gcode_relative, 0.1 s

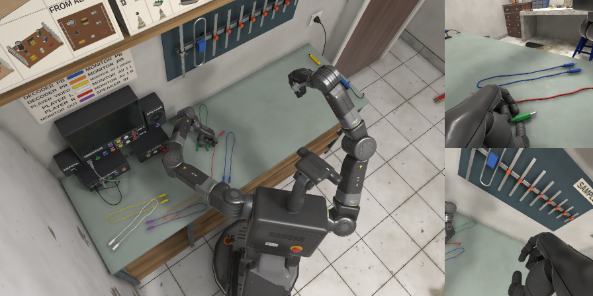R 501 58 527, 0 0 -100, 87 50 0, 8, tips 18 31 106, 18 64 108, 7 43 74, -10 40 66, -22 39 60. L 451 387 -4, -48 -11 -87, -22 98 0, 8, tips 18 -30 106, 18 -63 108, 7 -44 74, -10 -40 66, -21 -39 60. Base. Camera -344 288 1604, 45 1 -89, 15 -99 6

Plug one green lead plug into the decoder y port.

T1 G91 G1 X0.0 Y0.0 Z0.0 A0.0 B0.0 C0.0 S8.4
T2 G91 G1 X0.0 Y-0.4 Z-0.4 A0.0 B0.0 C0.0 S8.4
T2 M100 (thumb) 0.2 -1.0 0.2
T2 M100 (index) 0.0 0.9 -0.4
